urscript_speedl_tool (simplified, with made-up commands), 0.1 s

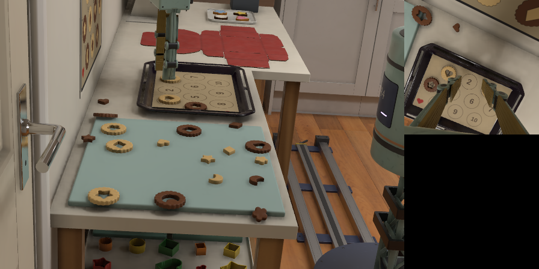R -60 531 1713, 0 100 1, -31 -1 95, 67. Camera 1399, 3 39 92, 100 -7 0

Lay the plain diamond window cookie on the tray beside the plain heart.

speedl(in_tool([0.093, -0.207, 0.003, -0.01, 0.01, 0.48]), a=5)
rq_move(158)
